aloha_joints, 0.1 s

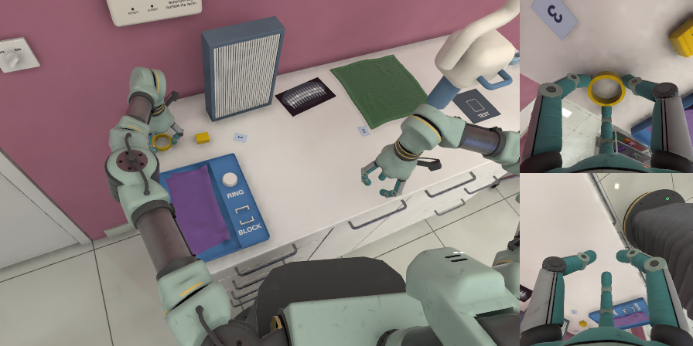R joints 96 47 -88 120 -121 115 79, 422 -203 124, 0 0 -100, -73 68 0, 35, tips 0 -25 146, 22 13 147, -22 13 147. L joints 87 31 -99 38 -113 95 -115, 658 384 17, 3 1 -100, -5 -100 -1, 53, tips 0 34 147, 30 -17 147, -31 -17 147. Torso joints 369. Base. Camera 39 228 854, 50 -14 -85, -10 -99 10
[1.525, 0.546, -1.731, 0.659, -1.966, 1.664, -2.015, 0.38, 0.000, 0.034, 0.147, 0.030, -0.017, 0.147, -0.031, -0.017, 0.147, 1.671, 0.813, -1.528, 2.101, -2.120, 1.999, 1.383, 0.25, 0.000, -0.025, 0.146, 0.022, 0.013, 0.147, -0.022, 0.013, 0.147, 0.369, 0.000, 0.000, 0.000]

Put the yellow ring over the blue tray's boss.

[1.525, 0.546, -1.731, 0.659, -1.966, 1.664, -2.014, 0.26, 0.000, 0.022, 0.143, 0.016, -0.009, 0.142, -0.017, -0.009, 0.142, 1.671, 0.814, -1.528, 2.102, -2.120, 1.999, 1.384, 0.25, 0.000, -0.026, 0.146, 0.022, 0.013, 0.147, -0.022, 0.013, 0.147, 0.369, 0.000, 0.000, 0.000]
